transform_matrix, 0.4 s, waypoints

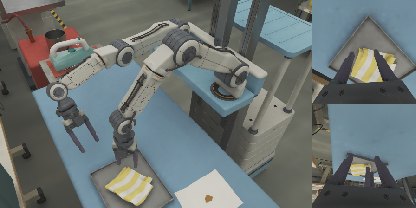R 854 44 911, -16 48 -87, -95 -31 0, 60. L 761 188 883, 0 0 -100, -73 68 0, 55. Camera 969 711 1745, -39 -60 -70, -84 54 0
right matrix: 0.264 -0.952 -0.155 0.854 -0.824 -0.306 0.477 0.044 -0.502 0.002 -0.865 0.911; gripper: 0.060
left matrix: -0.683 -0.730 -0.005 0.761 -0.730 0.683 -0.002 0.188 0.005 0.002 -1.000 0.883; gripper: 0.055

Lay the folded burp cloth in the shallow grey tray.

right matrix: 0.264 -0.952 -0.155 0.854 -0.824 -0.306 0.477 0.044 -0.501 0.002 -0.865 0.910
left matrix: -0.683 -0.731 -0.003 0.761 -0.731 0.683 -0.002 0.188 0.004 0.001 -1.000 0.897
